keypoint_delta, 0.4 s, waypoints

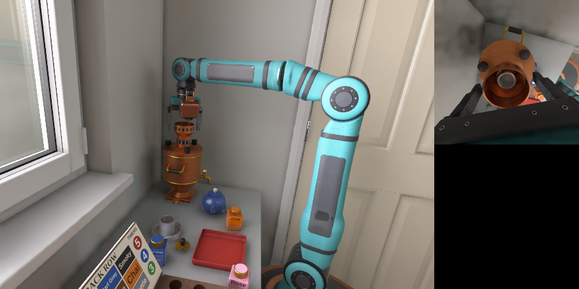R -112 255 997, 0 100 0, 96 0 30, 103. Camera 558, 2 30 95, 100 -8 0

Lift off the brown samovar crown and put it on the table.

R500501500530500509471500491
